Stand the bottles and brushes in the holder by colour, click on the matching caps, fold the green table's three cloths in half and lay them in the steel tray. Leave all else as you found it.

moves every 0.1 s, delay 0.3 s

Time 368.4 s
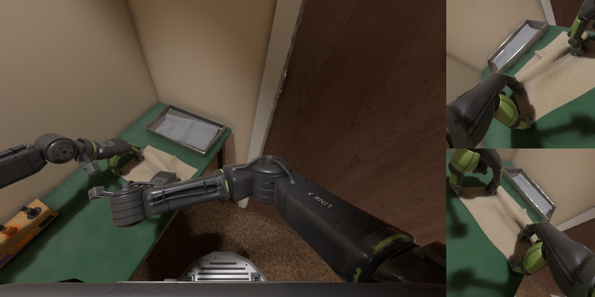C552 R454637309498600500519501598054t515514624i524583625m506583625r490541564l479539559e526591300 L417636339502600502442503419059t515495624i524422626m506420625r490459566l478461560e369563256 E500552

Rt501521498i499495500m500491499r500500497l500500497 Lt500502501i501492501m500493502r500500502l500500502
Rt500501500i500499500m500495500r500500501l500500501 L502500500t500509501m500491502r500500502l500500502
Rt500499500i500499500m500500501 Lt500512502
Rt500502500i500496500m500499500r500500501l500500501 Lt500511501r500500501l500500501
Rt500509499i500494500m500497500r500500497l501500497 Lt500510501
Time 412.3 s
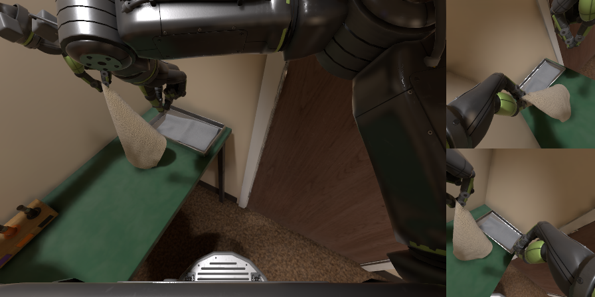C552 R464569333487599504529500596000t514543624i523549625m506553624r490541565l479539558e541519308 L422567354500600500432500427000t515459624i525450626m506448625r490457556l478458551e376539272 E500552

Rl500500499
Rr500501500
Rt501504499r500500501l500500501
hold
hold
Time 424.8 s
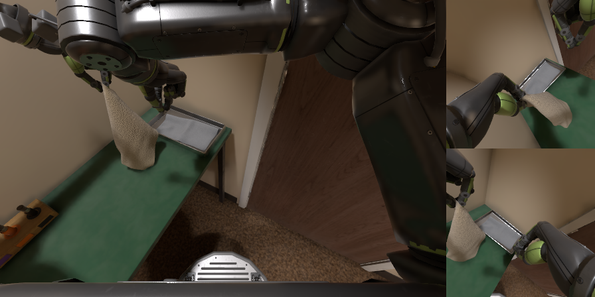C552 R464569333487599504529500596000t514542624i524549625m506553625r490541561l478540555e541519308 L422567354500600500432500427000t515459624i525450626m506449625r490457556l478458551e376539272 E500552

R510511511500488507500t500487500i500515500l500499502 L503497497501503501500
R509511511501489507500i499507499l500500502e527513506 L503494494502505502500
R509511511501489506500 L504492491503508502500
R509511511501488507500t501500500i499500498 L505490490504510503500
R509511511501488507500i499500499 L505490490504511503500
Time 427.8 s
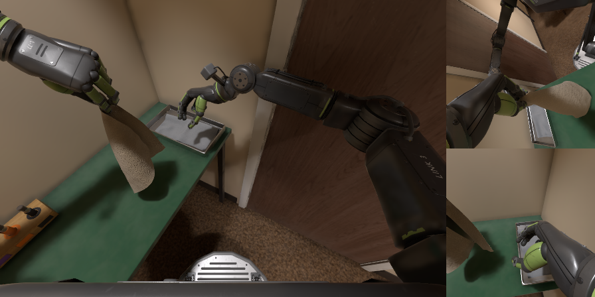C552 R471599354451579462438500579032t515523624i523570625m506570625r490540566l479539560e575564313 L440559326508593537402500519000t515459624i525450626m506449625r490457556l478458551e371542262 E500552

hold
hold
hold
hold
hold
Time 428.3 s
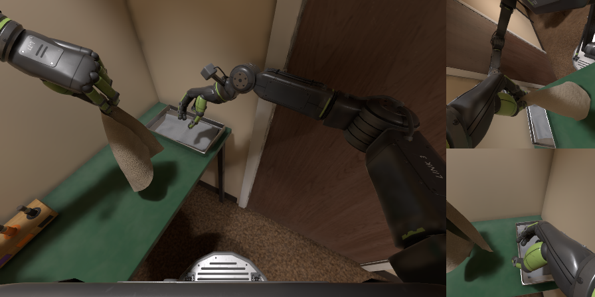C552 R471599354451579462438500579032t515523624i523570625m506570625r490540566l479539560e575564313 L440559326508593537402501520000t515459624i525450626m506449625r490457556l478458551e371543262 E500552

hold
hold
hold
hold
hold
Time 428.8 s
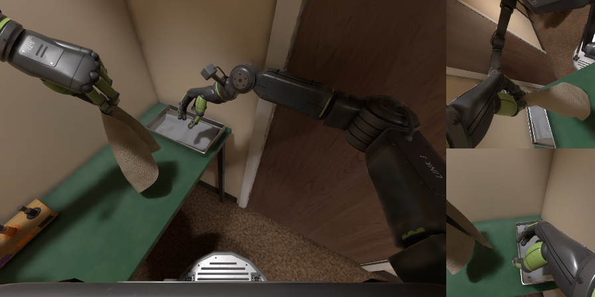C552 R471599354451579462438500579032t515523624i523570625m506570625r490540566l479539560e575564313 L440559326508593537402501520000t515459624i525450626m506449625r490457556l478458551e371542262 E500552

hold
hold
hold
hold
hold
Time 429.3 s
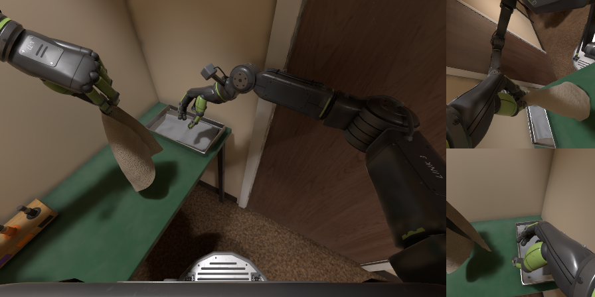C552 R471599354451579462438500579032t515523624i523570625m506570625r490540566l479539560e575564313 L440559326508593537402500520000t515459624i525450626m506449625r490457556l478458551e371542262 E500552

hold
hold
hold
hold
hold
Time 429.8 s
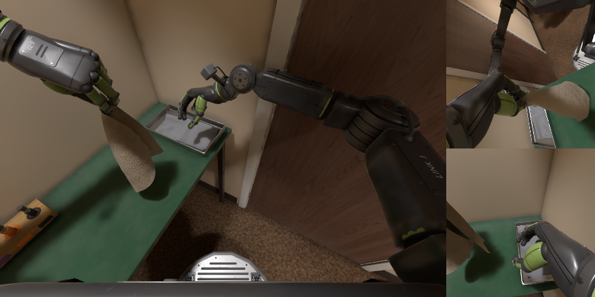C552 R471599354451579462438500579032t515523624i523570625m506570625r490540566l479539560e575564313 L440559326508593537402501520000t515459624i525450626m506449625r490457556l478458551e371542262 E500552

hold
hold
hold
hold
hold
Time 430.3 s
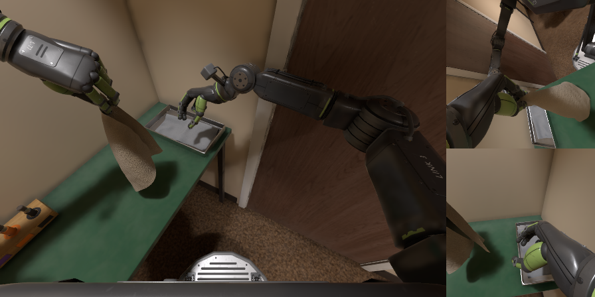C552 R471599354451579462438500579032t515523624i523570625m506570625r490540566l479539560e575564313 L440559326508593537402500520000t515459624i525450626m506449625r490457556l478458551e371542262 E500552

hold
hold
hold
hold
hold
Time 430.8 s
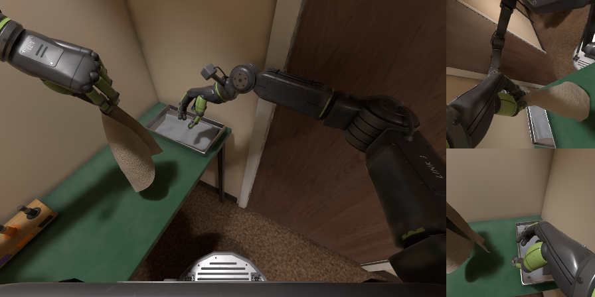C552 R471599354451579462438500579032t515523624i523570625m506570625r490540566l479539560e575564313 L440559326508593537402501520000t515459624i525450626m506449625r490457556l478458551e371542262 E500552

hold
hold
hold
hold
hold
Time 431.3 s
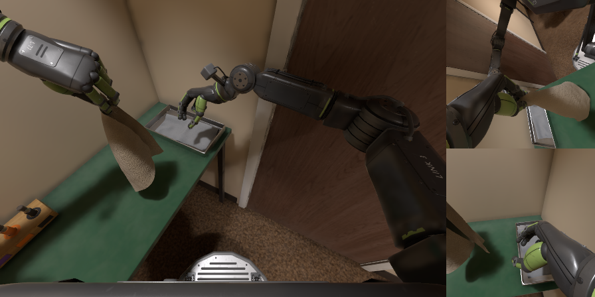C552 R471599354451579462438500579032t515523624i523570625m506570625r490540566l479539560e575564313 L440559326508593537402501520000t515459624i525450626m506449625r490457556l478458551e371542262 E500552

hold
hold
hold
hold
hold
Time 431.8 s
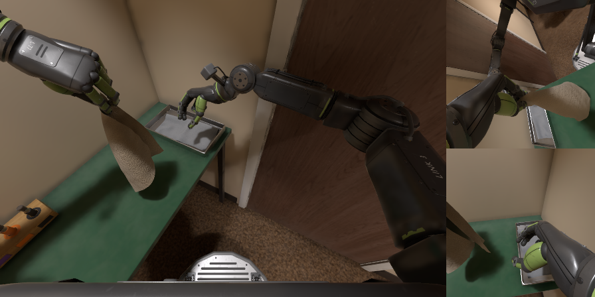C552 R471599354451579462438500579032t515523624i523570625m506570625r490540566l479539560e575564313 L440559326508593537402501520000t515459624i525450626m506449625r490457556l478458551e371542262 E500552

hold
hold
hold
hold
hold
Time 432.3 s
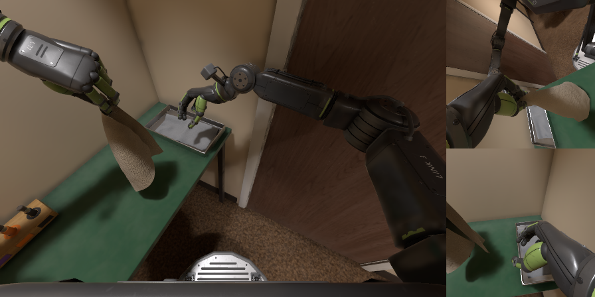C552 R471599354451579462438500579032t515523624i523570625m506570625r490540566l479539560e575564313 L440559326508593537402501520000t515459624i525450626m506449625r490457556l478458551e371542262 E500552

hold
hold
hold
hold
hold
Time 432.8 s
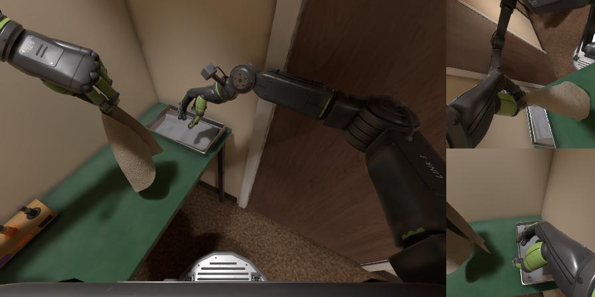C552 R471599354451579462438500579032t515523624i523570625m506570625r490540566l479539560e575564313 L440559326508593537402501520000t515459624i525450626m506449625r490457556l478458551e371542262 E500552

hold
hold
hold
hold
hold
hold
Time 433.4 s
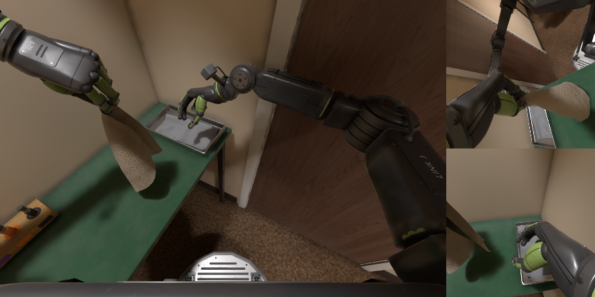C552 R471599354451579462438500579032t515523624i523570625m506570625r490540566l479539560e575564313 L440559326508593537402501520000t515459624i525450626m506449625r490457556l478458551e371542262 E500552

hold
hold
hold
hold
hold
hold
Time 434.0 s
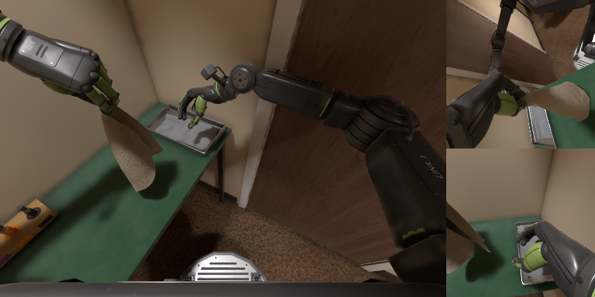C552 R471599354451579462438500579032t515523624i523570625m506570625r490540566l479539560e575564313 L440559326508593537402501520000t515459624i525450626m506449625r490457556l478458551e371542262 E500552

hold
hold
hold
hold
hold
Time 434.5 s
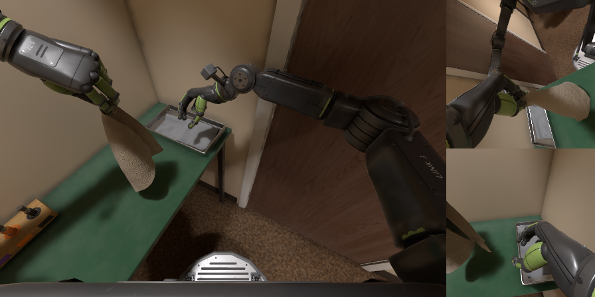C552 R471599354451579462438500579032t515523624i523570625m506570625r490540566l479539560e575564313 L440559326508593537402501520000t515459624i525450626m506449625r490457556l478458551e371542262 E500552

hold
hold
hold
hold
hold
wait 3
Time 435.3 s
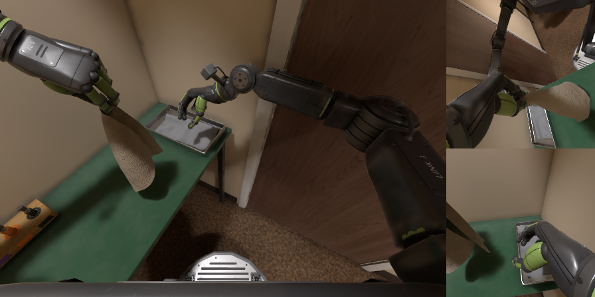C552 R471599354451579462438500579032t515523624i523570625m506570625r490540566l479539560e575564313 L440559326508593537402501520000t515459624i525450626m506449625r490457556l478458551e371542262 E500552

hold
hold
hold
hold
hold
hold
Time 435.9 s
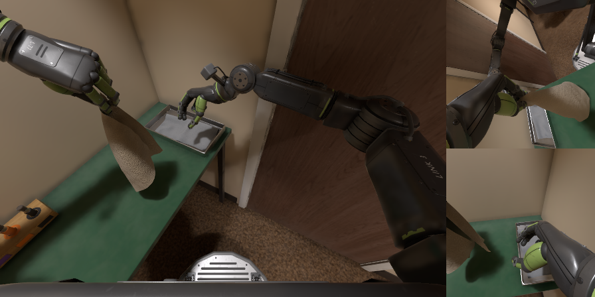C552 R471599354451579462438500579032t515523624i523570625m506570625r490540566l479539560e575564313 L440559326508593537402501520000t515459624i525450626m506449625r490457556l478458551e371542262 E500552

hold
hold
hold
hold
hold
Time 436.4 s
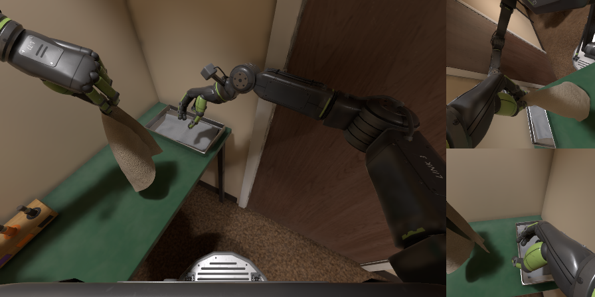C552 R471599354451579462438500579032t515523624i523570625m506570625r490540566l479539560e575564313 L440559326508593537402501520000t515459624i525450626m506449625r490457556l478458551e371542262 E500552

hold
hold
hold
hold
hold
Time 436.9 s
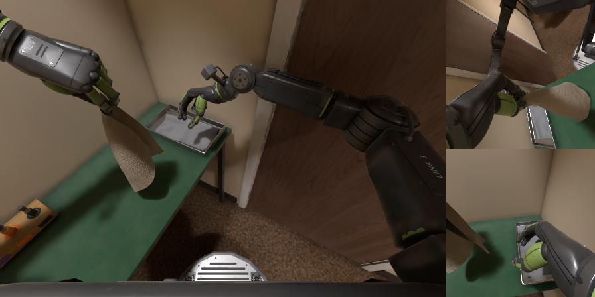C552 R471599354451579462438500579032t515523624i523570625m506570625r490540566l479539560e575564313 L440559326508593537402501520000t515459624i525450626m506449625r490457556l478458551e371542262 E500552

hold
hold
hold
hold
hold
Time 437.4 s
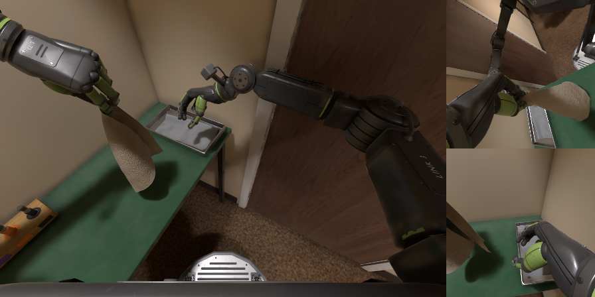C552 R471599354451579462438500579032t515523624i523570625m506570625r490540566l479539560e575564313 L440559326508593537402501520000t515459624i525450626m506449625r490457556l478458551e371542262 E500552

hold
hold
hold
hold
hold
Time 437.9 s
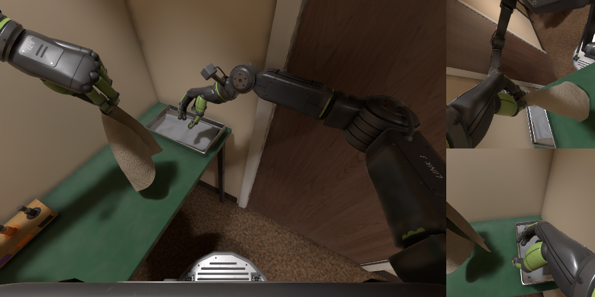C552 R471599354451579462438500579032t515523624i523570625m506570625r490540566l479539560e575564313 L440559326508593537402501520000t515459624i525450626m506449625r490457556l478458551e371542262 E500552

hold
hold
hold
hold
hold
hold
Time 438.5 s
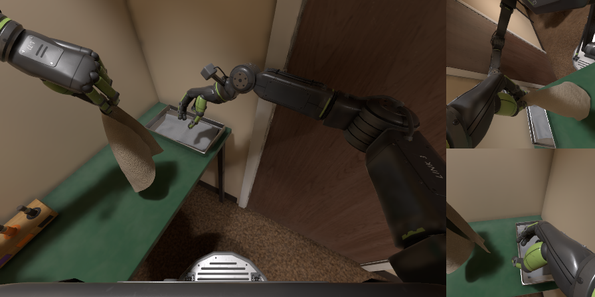C552 R471599354451579462438500579032t515523624i523570625m506570625r490540566l479539560e575564313 L440559326508593537402501520000t515459624i525450626m506449625r490457556l478458551e371542262 E500552

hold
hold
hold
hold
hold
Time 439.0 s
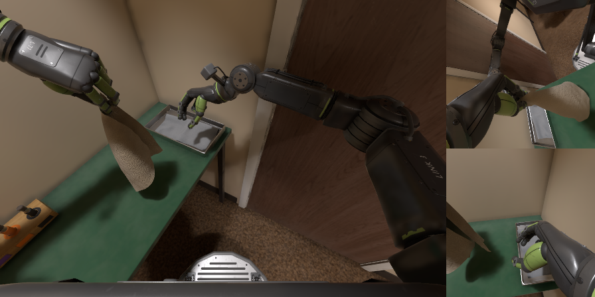C552 R471599354451579462438500579032t515523624i523570625m506570625r490540566l479539560e575564313 L440559326508593537402501520000t515459624i525450626m506449625r490457556l478458551e371542262 E500552

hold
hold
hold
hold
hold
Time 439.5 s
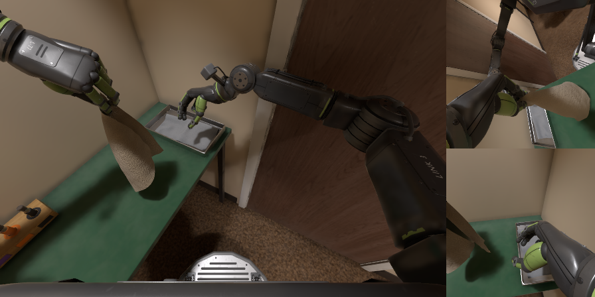C552 R471599354451579462438500579032t515523624i523570625m506570625r490540566l479539560e575564313 L440559326508593537402501520000t515459624i525450626m506449625r490457556l478458551e371542262 E500552

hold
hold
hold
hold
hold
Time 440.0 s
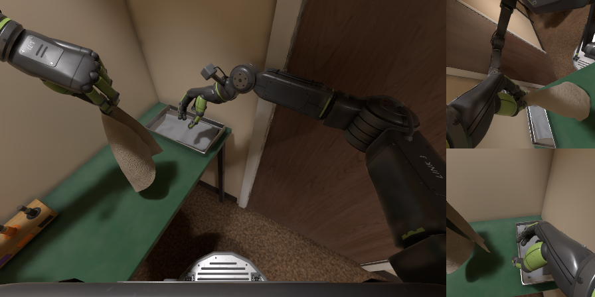C552 R471599354451579462438500579032t515523624i523570625m506570625r490540566l479539560e575564313 L440559326508593537402501520000t515459624i525450626m506449625r490457556l478458551e371542262 E500552

L501499500503500500500
L501499501507500499500
L500499502510501498500
L500499503513501498500
L500500504514500497500
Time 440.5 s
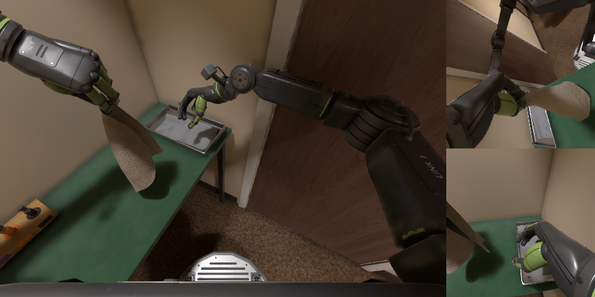C552 R471599354451579462438500579032t515523624i523570625m506570625r490540566l479539560e575564313 L440559326508592538402500520000t515459624i525450626m506449625r490457556l478458551e371543262 E500552

L500500503513500497500
L500499503513501498500
L501500504513501498500
L501500504513500497500
L500500504514500497500
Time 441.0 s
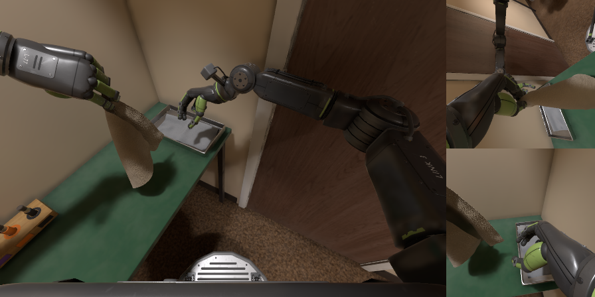C552 R471599354451579462438500579032t515523624i523570625m506570625r490540566l479539560e575564313 L439559329512580558402500520000t515459624i525450626m506449625r490457556l478458551e368546255 E500552

L500500503514501497500
L500500503513501497500
L501501503513500497500
L501501502513500497500
L501501502514501497500
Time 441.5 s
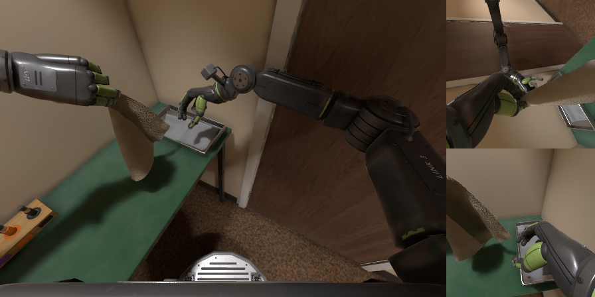C552 R471599354451579462438500579032t515523624i523570625m506570625r490540566l479539560e575564313 L439559333516562577402499521000t515459624i525450626m506449625r490457556l478458551e367550246 E500552

L501501502514501497500
L501500502513500497500
L502501502513501497500
L502501503513501497500
L501501503513500497500
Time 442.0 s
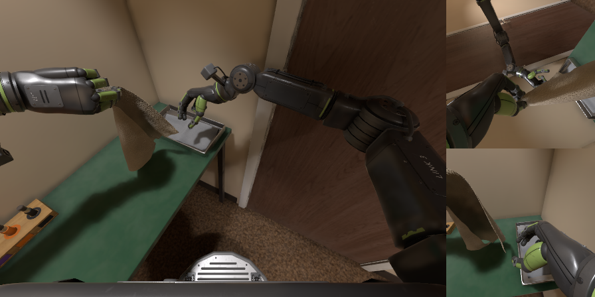C552 R471599354451579462438500579032t515523624i523570625m506570625r490540566l479539560e575564313 L439559335520539590402500522000t515459624i525450626m506449625r490457556l478458551e366552238 E500552

L501500503512500497500
L501500502511501498500
L501500501509500499500
L501499500506500499500
hold
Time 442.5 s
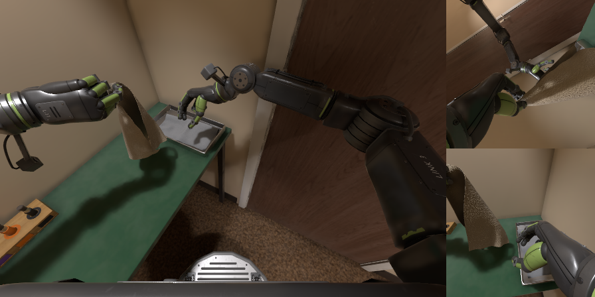C552 R471599354451579462438500579032t515523624i523570625m506570625r490540566l479539560e575564313 L439559338522516596403500523000t515459624i525450626m506449625r490457556l478458551e366553234 E500552

hold
hold
hold
hold
hold
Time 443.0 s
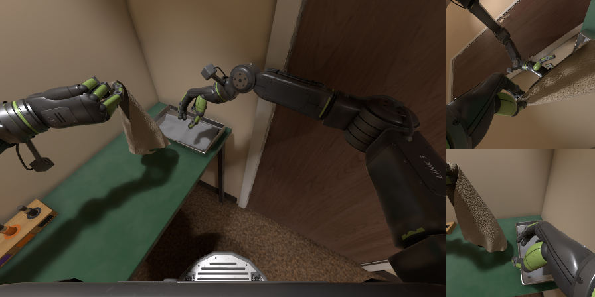C552 R471599354451579462438500579032t515523624i523570625m506570625r490540566l479539560e575564313 L439559338523507597403500523000t515459624i525450626m506449625r490457556l478458551e366554233 E500552

hold
hold
hold
hold
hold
